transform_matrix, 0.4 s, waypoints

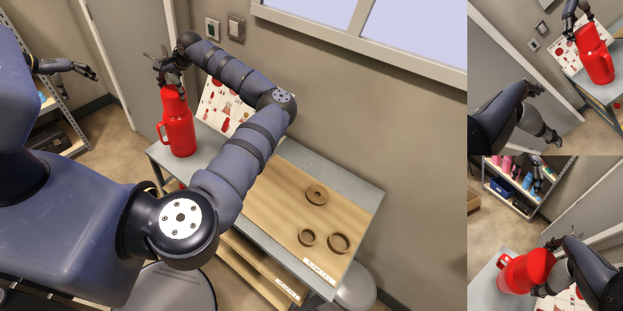R 579 29 304, 0 0 -100, 47 89 0, 83, tips 14 -3 124, 24 95 125, 6 95 125, -10 42 57, -22 42 51. L 528 361 292, 21 -15 -97, -79 55 -26, 96, tips 15 12 123, 21 -106 124, 4 -106 125, -13 -107 122, -28 -104 102. Camera -62 -322 817, 62 12 -78, 23 -97 3
right matrix: -0.885 0.465 0.004 0.579 0.465 0.885 0.000 0.029 -0.003 0.001 -1.000 0.304; gripper: 0.083; thumb: 0.014 -0.003 0.124; index: 0.024 0.095 0.125; middle: 0.006 0.095 0.125; ring: -0.010 0.042 0.057; little: -0.022 0.042 0.051
left matrix: -0.571 -0.792 0.213 0.528 -0.821 0.552 -0.147 0.361 -0.001 -0.259 -0.966 0.292; gripper: 0.096; thumb: 0.015 0.012 0.123; index: 0.021 -0.106 0.124; middle: 0.004 -0.106 0.125; ring: -0.013 -0.107 0.122; little: -0.028 -0.104 0.102

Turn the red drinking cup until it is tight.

right matrix: -0.312 0.950 0.001 0.578 0.950 0.312 -0.001 0.030 -0.001 0.000 -1.000 0.297; gripper: 0.068; thumb: 0.017 0.027 0.124; index: 0.023 0.080 0.126; middle: 0.006 0.081 0.125; ring: -0.011 0.042 0.056; little: -0.021 0.041 0.051
left matrix: -0.571 -0.793 0.213 0.529 -0.821 0.552 -0.147 0.362 -0.001 -0.258 -0.966 0.291
